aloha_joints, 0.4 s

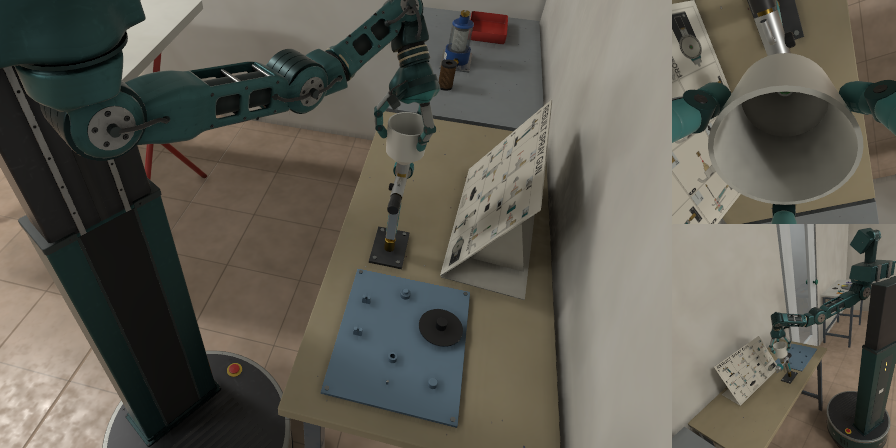R joints -86 71 38 -43 -114 -93, 188 569 1098, 0 0 -100, -95 31 0, 81, tips 0 -48 152, 43 25 152, -42 24 152. Torso joints 718. Base. Camera 718 -205 1735, -49 52 -70, 71 70 2
[-1.504, 1.240, 0.672, -0.752, -1.984, -1.615, 0.55, 0.000, -0.048, 0.152, 0.043, 0.025, 0.152, -0.042, 0.024, 0.152, 0.718, 0.000, 0.000, 0.000]

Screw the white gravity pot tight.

[-1.506, 1.194, 0.779, -0.760, -1.957, -1.742, 0.58, 0.000, -0.051, 0.152, 0.045, 0.026, 0.152, -0.044, 0.026, 0.153, 0.717, 0.000, 0.000, 0.000]
